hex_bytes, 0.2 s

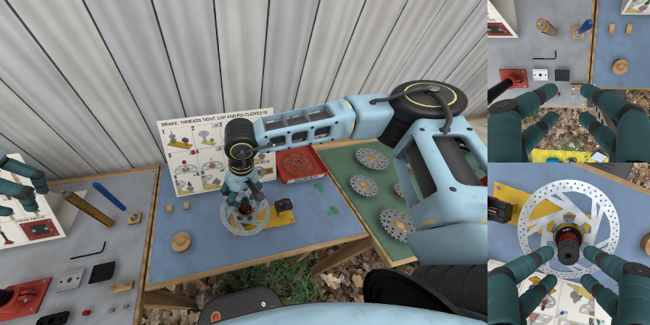R -5 454 263, 0 100 0, -86 0 -52, 31, tips 19 -23 131, 19 24 131, -19 22 131, -19 -22 131. L -409 285 157, 0 100 0, 98 0 21, 24, tips 19 20 131, 19 -20 131, -19 -20 131, -19 20 131. Base. Camera 1383, 0 76 66, 100 0 0

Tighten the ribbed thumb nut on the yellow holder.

8118617F87EF7F12ABB93800800800800800800800800800800800800800800800800800800C97800800800800800800800800800800800800800800800
